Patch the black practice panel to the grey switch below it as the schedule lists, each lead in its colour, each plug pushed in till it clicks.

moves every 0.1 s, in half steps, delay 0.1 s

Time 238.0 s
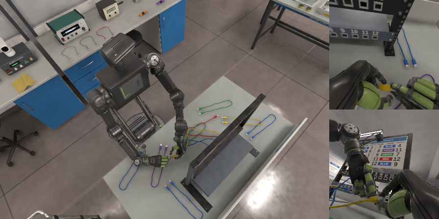C560 R493808331596528508529407477000t515535624i516555626m506544572r490541564l479539557e391806385 L499809336438571467427463557015t515474624i515432625m506456574r490460566l479461560e506786440

Rm500500497l500501498
Rr500501498
Rt501503499i500496498m500500499
Ri500497499m500500501r499500500l501500500
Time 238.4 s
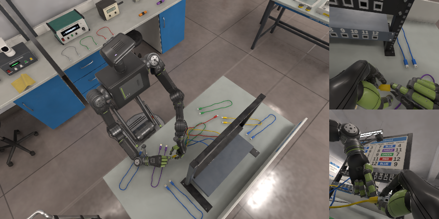C560 R493808331596528508529407477000t515535624i516554626m506544569r490541561l478540555e391806385 L499809336438571467427463557015t515474624i515432625m506456574r490460566l479461560e506786440

Rt501502499i500498499r500499501l501499501
Rm500500502r500499502
Rt501502500l500499501
Rt501505499i501496499l500500501
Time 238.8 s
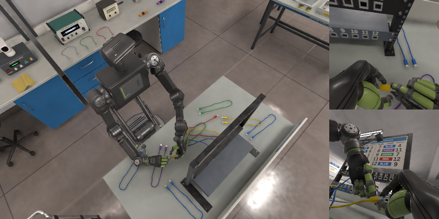C560 R493808331596528508529407477000t515534624i516555626m506544571r490540563l479539556e391806385 L499809336438571467427463557015t515474624i515432625m506456574r490460566l479461560e506786440

Ri501495499m500500499r500501499l500501500 L502498500500508500500
Rm500500498l500501499 L504498499500520498500
Rr500501498 L507498497501528496500
L505500497503530496500
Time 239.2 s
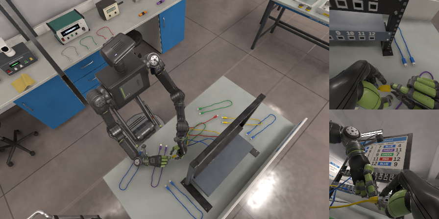C560 R493808331596528508529407477000t515535624i516554626m506544569r490541562l478540556e391806385 L499809335435572475434463565015t515474624i515432625m506456574r490460566l479461560e508784439

Rt500504499i500496498 L503498496500524498500
Rt500503500i500497499
Rt501502499m500500501r500499501
Ri500498499m500500502r500499502l501499501 Li500500501
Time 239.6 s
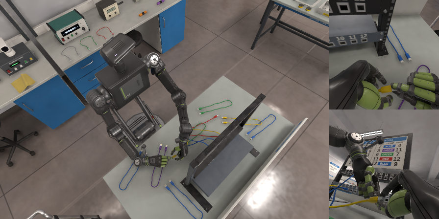C560 R493808331596528508529407477000t515535625i516555626m506544569r490541561l478540556e391806385 L500809335434573482441464572015t515474624i515432625m506456574r490460566l479461560e509782437

Rt501502499 Lt500496500i500503500
Rm500500502l500499502 Li500504500
Rt501505499i501495499m500500501l500500501 Lt500496500i500506500
Rt501506499m500500499r500500499l500501499 Lt500496500i500505500
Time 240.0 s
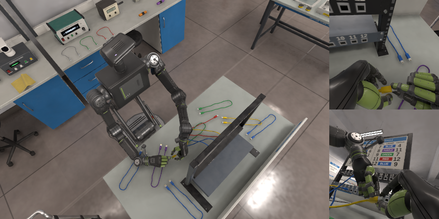C560 R493808331596528508529407477000t515535624i516555626m506544571r490540563l479539557e391806385 L500809335434573482441464572010t515471624i515435625m506456574r490460566l479461560e509782437

Ri501494498m500500497r499501498 Li500505500
Rl500501498 Lt500497500i501506500
Rt500504499i500495498 Lt500496500i501505500
Rr500500499 Li500501500
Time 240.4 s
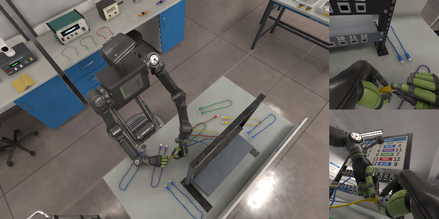C560 R493808331596528508529407477000t515535624i516554626m506544569r490541561l478540555e391806385 L500809335434573482441464572004t515468624i516441626m506456574r490460566l479461560e509782437

Ri501496499 Lt500499500i500503499
Rt501504499 Lt500493498i501510497m500500499r500500499l500500499
Ri501497499 Lt501487495i503516494m500500497r500500497l500500497
Rt501503499i500497499m500500501r500500501 Lt501484494i503518493l501500497
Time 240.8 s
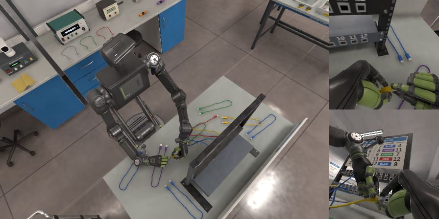C560 R493808331596528508529407477000t515535624i517555626m506544569r490541561l478540555e391806385 L500809335434573482441464572002t515467624i516442626m506456573r490460565l479461559e509782437

Rt500502499l501499501 Lt502484494m500500497r500500497
Ri500498499m500500502r500500502 Lt502483495m500500497r500500497l501499497
Rt500503499i500497499l501499501 Li503517494m500500497
Rt501505499i501495499 Lm500500497r500500497
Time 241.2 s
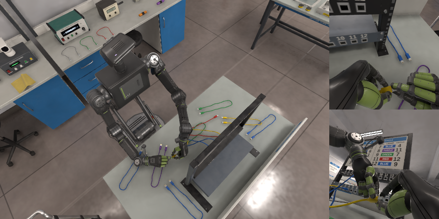C560 R493808331596528508529407477000t515535624i516555626m506544570r490541562l479539556e391806385 L500809335434573482441464572002t515466624i516443625m506456569r491460561l480460555e509782437

Rm500500499r500500499l500500499 Lm500500497r499500497l500500498
Rt501506499i501494498m500500498r500500498l500501499
Rt501504499i501495498 Li503518493m500500497r500499497l500500498
Rt500502499i500498499m500500499r500501500
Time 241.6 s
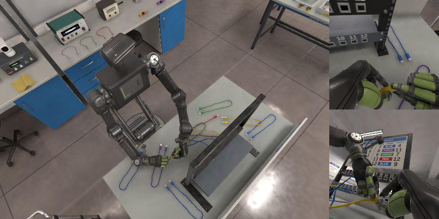C560 R493808331596528508529407477000t516535624i516554626m506544569r490541561l479540555e391806385 L500809335434573482441464572002t515466624i516442626m506456566r490460558l479460553e509782437

Rt500500499i500501501m500500502r500500501l500499501
Rt500498500i500503500m500500502 Lm500500497r499499499l500499499
Rt500495500i500504500
Rt500488500i499515499m500500501r500500502l501500501
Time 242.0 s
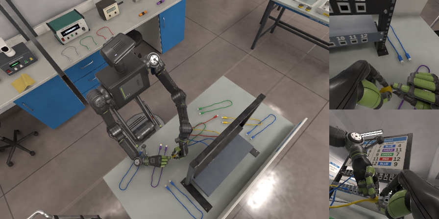C560 R493808331596528508529407477001t515533624i517555627m506544570r490541562l478539556e391806385 L500809335434573482441464572002t515466624i516443626m506456563r490459557l479459552e509782437

Rt500489500i498518499m500500502l501500502 Lt502484494m500499499r500498499l500499499
Rt500496500i498514499m500500503r500500502
Ri500503498r500500502l500500502
Ri500497499m500500502
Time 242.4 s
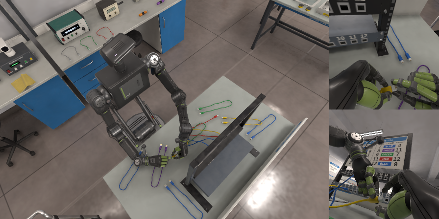C560 R493808331596528508529407477018t515525624i515571626m506543573r490541564l479539558e391806385 L500809335434573482441464572002t515466624i516443626m506455562r490457556l478458551e509782437

Rr500500502
Rl500500501
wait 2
R492498497
R481494489i500501500
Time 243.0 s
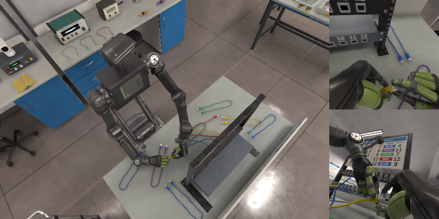C560 R493808330596528508529407477015t515526624i515568625m506543574r490541566l478539560e391806385 L500809335434573482441464572002t515466624i516443626m506455562r490457556l478458551e509782437

R464486484t500504499i501496499m500500499r500500499l500500499
R450474482500500502500t500499500i500501500m500500501r500499500l501500500
R446464486503500507500t500505499i500495499m500500499r500500499l500500499e440496483
R451458491506498511500t501510498i501490498m500500497r500500497l501500497
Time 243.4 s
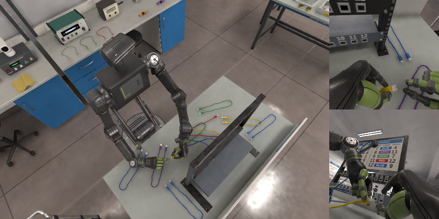C560 R483803327595530508531408476013t515527624i516567625m506543574r490540566l479539559e382806383 L500809335434573482441464572002t515466624i516443626m506455562r490457556l478458551e509782437

R464464495511496520500t501515496i502485496
R477472494516496527500t499496501i499504501m500500502r500500501l500500501
R485478494518496529500m500500502l500500502
R487480494520496531500t499489503m500500502
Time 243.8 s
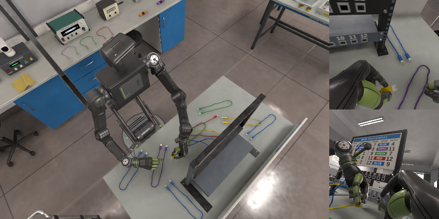C560 R477798325588545515548418467008t515531623i516564624m506543573r490540565l479539559e367801373 L500809335434573482441464572003t515466624i516443626m506455562r490457556l478458551e509782437

R487480494520496531500m500500501l500500501
R485480494520496531500e445422409
R487480494520496531500e455412410
R487480494520496531500e470412419
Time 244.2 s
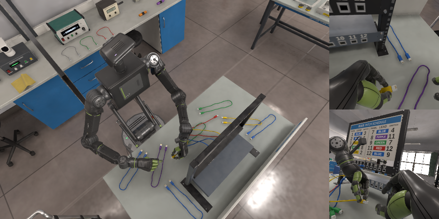C560 R474795324575562526566437459014t515526624i515568625m507543574r490541566l478539559e355785354 L500809335434573482441464572002t515466624i516443626m506455562r490457556l478458551e509782437

R487480494520496531500e484418431
R487482494520496531500e494428445
R485482492520496531500e503440456
R487482492520496531500
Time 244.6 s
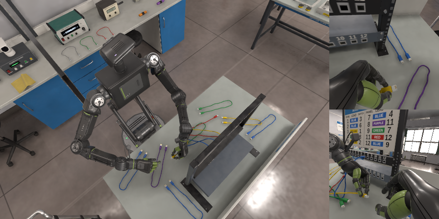C560 R470792322558572538579460454014t515526624i515568625m507543574r490541566l478539559e352769342 L500809335434573482441464572002t515466624i516443626m506455562r490457556l478458551e509782437

R487482494520496531500
R487482494520496531500
R489482494520496531500
R491484495518496529500
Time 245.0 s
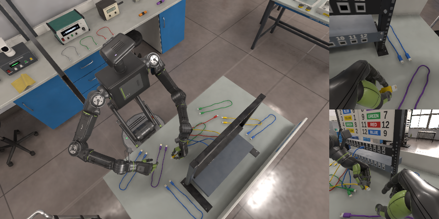C560 R467789321539577551587487452014t515526624i515568625m507543574r490541566l478539559e356762336 L500809335434573482441464572002t515466624i516443626m506455562r490457556l478458551e509782437

R492488497511496520500
R494492499506498513500
R498494502503498507500
hold
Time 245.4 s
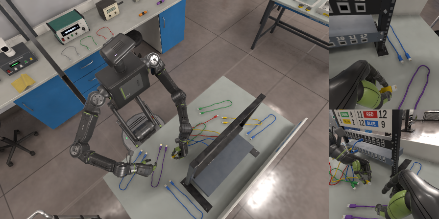C560 R465787320530577556588500453014t515526624i515568625m507543574r490541566l478539559e360760334 L500809335434573482441464572002t515466624i516443626m506455562r490457556l478458551e509782437

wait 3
R500496502
R498494502
R492492501502502498500
R488492500e491506507
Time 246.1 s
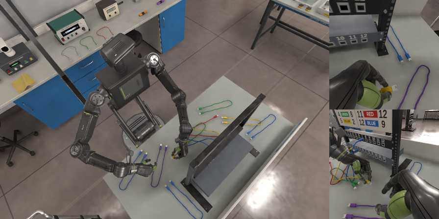C560 R465787320530576557588500453014t515526624i515568625m507543574r490541566l478539559e359760334 L500809335434573482441464572002t515466624i516443626m506455562r490457556l478458551e509782437

R482490497504502499500e491512509
R476488496505502497500e488514510
R469484493507504497500e484516514
R463482492507504497500e479516517
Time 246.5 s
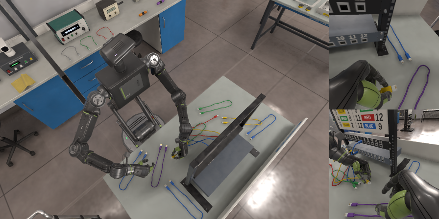C560 R460784319533574559587500451014t515526624i515568625m507543574r490541566l478539559e356762336 L500809335434573482441464572002t515466624i516443626m506455562r490457556l478458551e509782437

R457480491507504497500e477516519
R451478491505504497500e475514520
R445478488505506497500e470514522
R437476486505506497500e468512523
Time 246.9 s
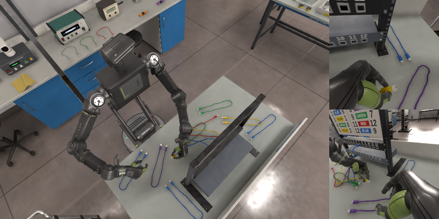C560 R449780316538570560585499448014t515526624i515568625m507543574r490541566l478539559e349765341 L500809335434573482441464572002t515466624i516443626m506455562r490457556l478458551e509782437

R431476488504506499500e468510525
R427474489502506498500e468508525
R425474491502506498500e468506525
R422472494500504500500e468502525
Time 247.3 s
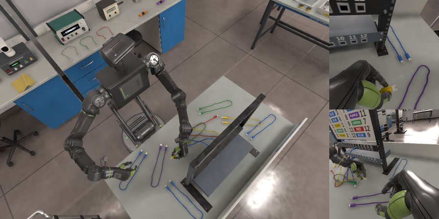C560 R434775313542568560582499443014t515526624i515568625m507543574r490541566l478539559e341767347 L500809335434573482441464572002t515466624i516443626m506455562r490457556l478458551e509782437

R422470496498504502500e468496525
R423468499497504504500e468492523
R427468501497504504500e468490522
R429470503497502504500e469488520
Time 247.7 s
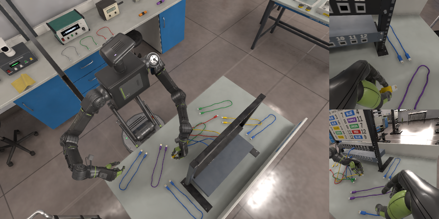C560 R417769312543570557580499440014t515526624i515568625m507543574r490541566l478539559e334766353 L500809335434573482441464572002t515466624i516443626m506455562r490457556l478458551e509782437

R434470506495502503500e471486520
R440470507495500505500e475484516
R446472510495500505500e478484515
R454474509495500505500e480486513
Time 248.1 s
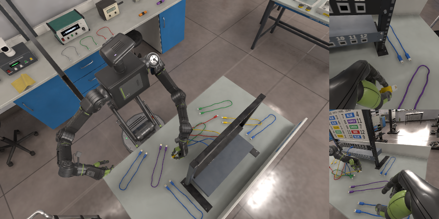C560 R403763312542573553579499439014t515526624i515568625m507543574r490541566l478539559e328763358 L500809335434573482441464572002t515466624i516443626m506455562r490457556l478458551e509782437

R462476510495500505500e484486510
R468480509e487486508
R476484509497500504500e489488506
R483488506e493492503
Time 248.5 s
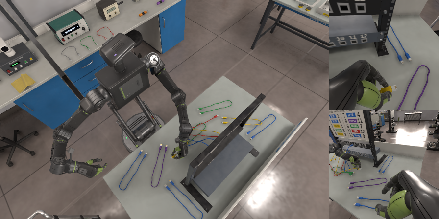C560 R396760314540576551579500438014t515526624i515568625m507543574r490541566l478539559e325761360 L500809335434573482441464572002t515466624i516443626m506455562r490457556l478458551e509781437

R491492505e496496501
hold
hold
R499496504
hold
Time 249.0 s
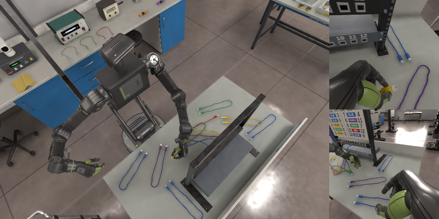C560 R395759314540576551579500439014t515526624i515568625m507543574r490541566l478539559e324761360 L500809335434573482441464572002t515466624i516443626m506455562r490457556l478458551e509782437

hold
hold
L499490504
L499480504
L501462504
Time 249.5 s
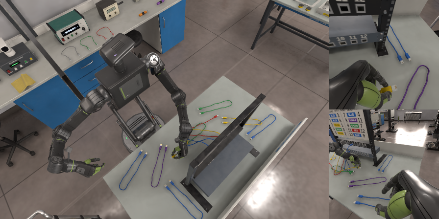C560 R395759314540576551579500439014t515526624i515568625m507543574r490541566l478539559e324761360 L500807335434573482441464572002t515466624i516443626m506455562r490457556l478458551e510781437

L501448506498498498500
L502436516495492493500
L501434531491486491500e520498525
L502442543488480488500
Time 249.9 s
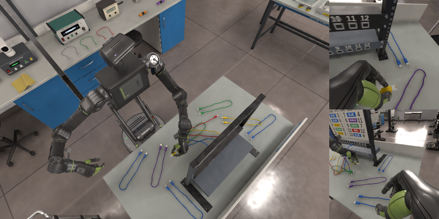C560 R395759314540576551579500439014t515526624i515568625m507543574r490541566l478539559e324761360 L500795338438575475435469569002t515466624i516443626m506455562r490457556l478458551e513780439

L502454551484476483500
L502470551483474481500
L500488551484474483500
L500502551484474483500
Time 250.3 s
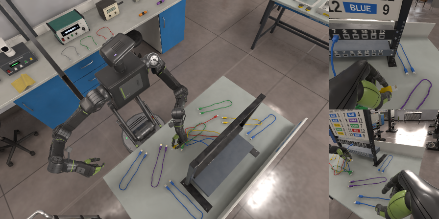C560 R395759314540576551579500439014t515526624i515568625m507543574r490541566l478539559e324761360 L501789347455578456420486558002t515466624i516443626m506455562r490457556l478458551e514786450

L502508553484472483500
L504510555488470488500
L503510559493468493500
L505510561497466495500
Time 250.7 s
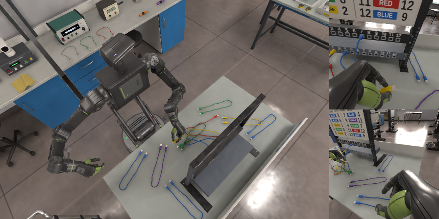C560 R395759314540576551579500439014t515526624i515568625m507543574r490541566l478539559e324760360 L503791358474577441408499539002t515466624i516443626m506455562r490457556l478458551e509793461

L507508562500466498500e480520527
L509502560500464500500e483516518
L512496556500462502500e481514507
L524488540502464502500
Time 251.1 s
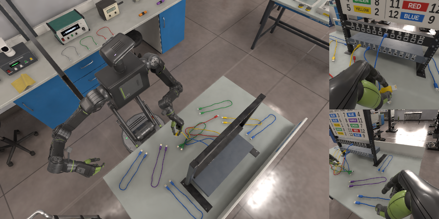C560 R395759314540576551579500439014t515526624i515568625m507543574r490541566l478539559e324761360 L505791371492576436401500513002t515466624i516443626m506455562r490457556l478458551e505797466

L541480524502464500500
L555476508502464500500
L563474497502464500500
L568474494502464500500
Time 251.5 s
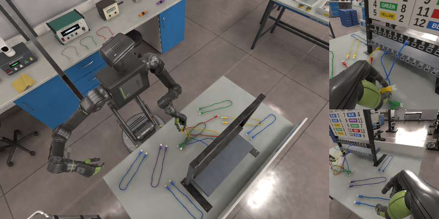C560 R395759314540576551579500439014t515526624i515568625m507543574r490541566l478539559e324761360 L517787373509577436401500487002t515466624i516443626m506455562r490457556l478458551e504796459

L568472494500462500500e511478451
L568472494500462500500e513474451
L567472496500464498500e513472453
L565472496500464498500
